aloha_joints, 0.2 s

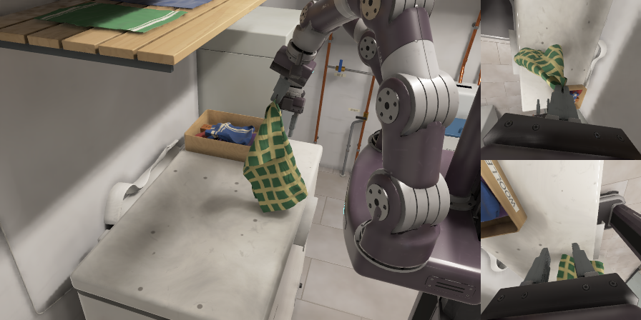R joints 42 41 15 93 25 45 -151, 394 -401 165, 7 34 -94, -100 3 -7, 44. L joints -55 14 12 90 -19 48 -26, 369 -164 394, 36 -10 -93, 93 -1 37, 2. Torso joints 834. Base. Camera 162 770 812, 26 -80 -54, -95 -32 2
[-0.965, 0.246, 0.209, 1.567, -0.332, 0.843, -0.450, 0.02, 0.735, 0.714, 0.259, 1.617, 0.440, 0.783, -2.641, 0.46, 0.834, 0.000, 0.000, 0.000]

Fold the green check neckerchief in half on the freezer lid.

[-0.941, 0.219, 0.238, 1.619, -0.343, 0.786, -0.452, 0.00, 0.713, 0.681, 0.277, 1.658, 0.448, 0.730, -2.629, 0.46, 0.834, 0.000, 0.000, 0.000]
